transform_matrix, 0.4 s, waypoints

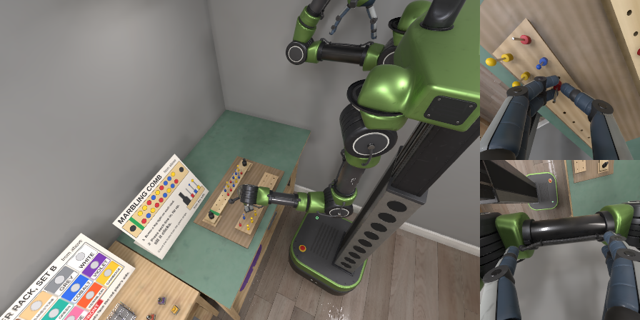R 260 -219 1526, 0 0 -100, 100 0 0, 126, tips 0 -75 146, 12 74 147, -12 74 147. L 443 320 870, 0 1 -100, 81 -59 0, 2, tips 0 9 145, 12 -10 146, -12 -9 147. Base. Camera 77 759 1898, 42 -50 -76, -83 -55 -9
right matrix: 0.000 1.000 -0.002 0.260 1.000 0.000 -0.001 -0.219 -0.001 -0.002 -1.000 1.526; gripper: 0.126; thumb: 0.000 -0.075 0.146; index: 0.012 0.074 0.147; middle: -0.012 0.074 0.147
left matrix: 0.588 0.809 0.001 0.443 0.809 -0.588 0.005 0.320 0.005 -0.002 -1.000 0.870; gripper: 0.002; thumb: 0.000 0.009 0.145; index: 0.012 -0.010 0.146; middle: -0.012 -0.009 0.147
base: 0.000 0.000 0.000

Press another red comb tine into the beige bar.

right matrix: 0.000 1.000 -0.002 0.260 1.000 0.000 0.000 -0.219 0.000 -0.002 -1.000 1.526
left matrix: 0.636 0.772 -0.006 0.515 0.772 -0.636 0.002 0.317 -0.002 -0.006 -1.000 0.919; gripper: 0.000; thumb: 0.000 0.007 0.144; index: 0.012 -0.007 0.145; middle: -0.012 -0.007 0.146
